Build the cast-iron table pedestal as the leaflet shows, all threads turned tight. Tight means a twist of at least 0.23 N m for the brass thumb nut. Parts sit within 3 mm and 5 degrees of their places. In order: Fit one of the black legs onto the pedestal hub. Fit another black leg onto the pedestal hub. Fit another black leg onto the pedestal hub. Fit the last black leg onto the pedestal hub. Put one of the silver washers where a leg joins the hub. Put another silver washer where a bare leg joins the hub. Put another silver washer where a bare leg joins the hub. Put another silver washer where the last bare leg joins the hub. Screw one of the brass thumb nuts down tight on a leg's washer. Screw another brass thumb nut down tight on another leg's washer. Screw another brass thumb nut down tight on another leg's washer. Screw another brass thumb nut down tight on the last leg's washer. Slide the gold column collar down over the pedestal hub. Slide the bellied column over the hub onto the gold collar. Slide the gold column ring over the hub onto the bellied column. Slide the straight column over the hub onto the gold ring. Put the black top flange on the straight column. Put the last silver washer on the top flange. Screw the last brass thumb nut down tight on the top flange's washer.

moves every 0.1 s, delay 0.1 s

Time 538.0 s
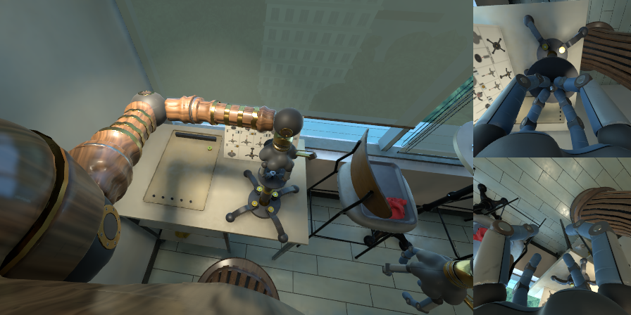C557 R637691259500600500405500531080t500450679i550500679m500550679r450500679e653572168 L534673348500600500556500417018t500519678i519500678m500481678r481500679e431607366

hold
hold
hold
Lt500496498i494500497m500506497r507499496
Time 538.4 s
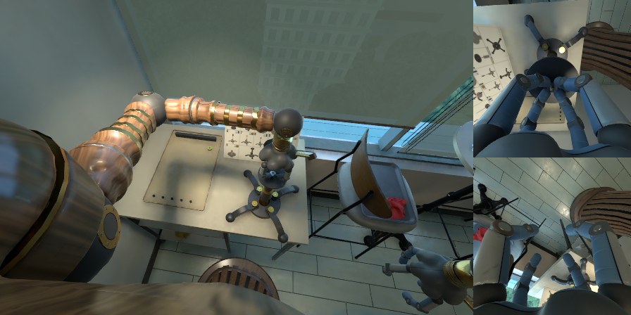C557 R637691259500600500405500531080t500450679i550500679m500550679r450500679e653572168 L534673348500600500556500417018t500519678i519501678m500481678r482500678e430607366

Lt500499499i498500499m500502499r502500499
Lt500501500i501500500m500499500r499500500
Lt500501500i501500500m500499500r499500500
Lt500502500i502500500m500498500r498500500
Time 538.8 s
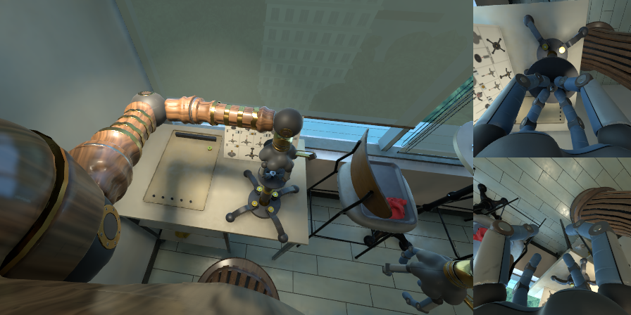C557 R637691259500600500405500531080t500450679i550500679m500550679r450500679e653572168 L534673348500600500556500417021t500520679i521500679m500480679r480500679e431607366

Lt500502500i502500500m500498500r498500500
Lt500505500i505500500m500494500r494500500
Lt500506500i506500500m500493500r493500500
Lt500505500i506500500r494500500
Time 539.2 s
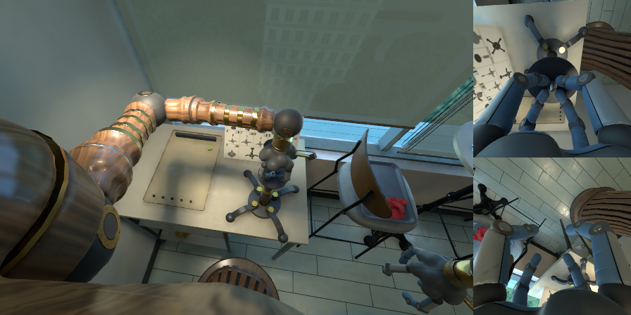C557 R637691259500600500405500531080t500450679i550500679m500550679r450500679e653572168 L534673348500600500556500417029t500524679i524500678m500476678r476500679e431607366

hold
L499497499
L498485499e502491504
L496473502e500484507
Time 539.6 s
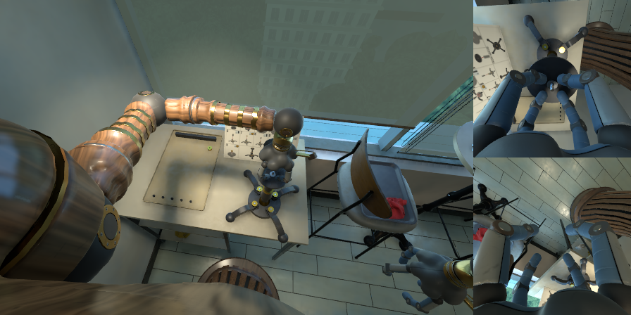C557 R637691259500600500405500531080t500450679i550500679m500550679r450500679e654572168 L534672348500600500556500417037t500528679i529500679m500472678r472500679e431607366

L487475513500503500500
L476485525500505500500
L464493538500507500500e463486498
L456498546500510500500e457485495
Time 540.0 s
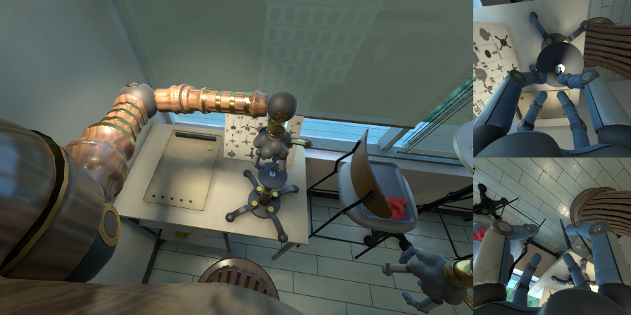C557 R637691259500600500405500531080t500450679i550500679m500550679r450500679e653572169 L527663357500600500551500414037t500528679i529501679m500472678r472500679e424600368

L454500549500510500500e458488492
L454500549500510500500e462488491
L456499549500510500500e466485492
L456500549500510501500e470487492
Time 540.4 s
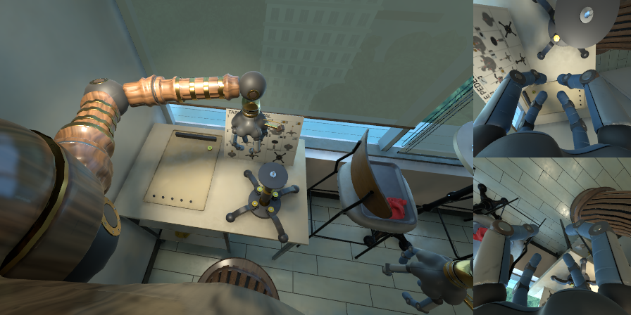C557 R637691259500600500405500531080t500450679i550500679m500550679r450500679e654572168 L508663378501600500537499407037t500528679i529500679m500472678r472500679e406595364

L456504548500510500500e474491491
L455509548501510500500e478493491
L456517547501510500500e484498492
L458524545501509500500e489503493
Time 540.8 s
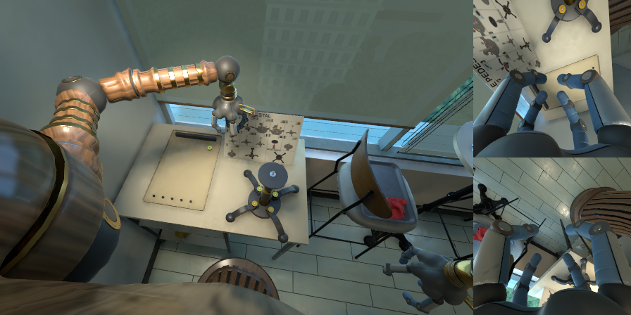C557 R637691259500600500405500531080t500450679i550500679m500550679r450500679e654572168 L489666400500600499522499402037t500528679i529500679m500472678r472500679e393590360

L461533541501508500500e494508494
L465540537501508500500e500513496
L470548533501507500500e505518497
L474553528502506501500e510521498
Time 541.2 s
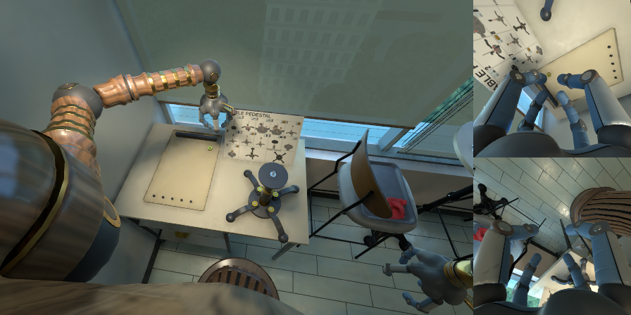C557 R637691259500600500405500531080t500450679i550500679m500550679r450500679e654572168 L473682418501600499509498400037t500528679i529500679m500472678r472500679e390593357

L479557523502505501500e514524498
L482560519501505500500e518526498
L483561517501504500500e522528499
L484561517502504500500e526528500
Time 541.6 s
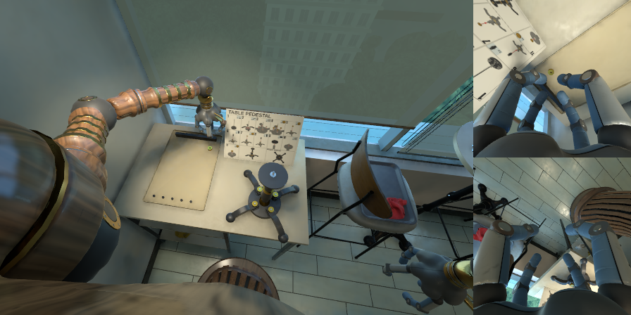C557 R637692259500600500405500531080t500450679i550500679m500550679r450500679e654572168 L463707429500600498501498400037t500528679i529500679m500472678r472500679e395603356

L486559516502504500500e530527500
L488555513e533525500
L493546507501502500500e531522500
L497535502e526517499
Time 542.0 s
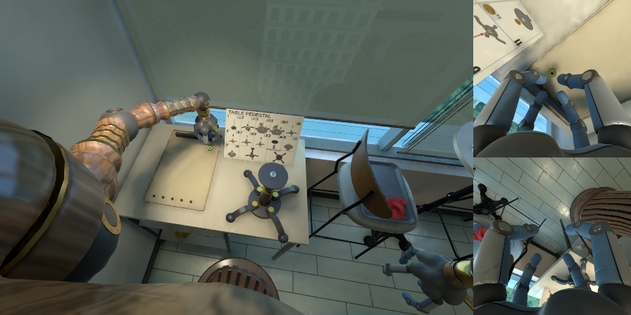C557 R637691259500600500405500531080t500450679i550500679m500550679r450500679e654572168 L457732436500600499497499400037t500528679i529500679m500472678r472500679e407614356

L499519500
hold
hold
hold
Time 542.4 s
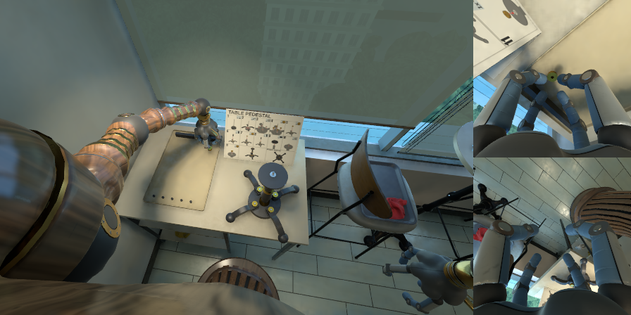C557 R637692259500600500405500531080t500450679i550500679m500550679r450500679e654572168 L456739437500600499496499400037t500528679i529500679m500472678r472500679e413619355

L500500499
hold
L500506499501500500500
L499516499
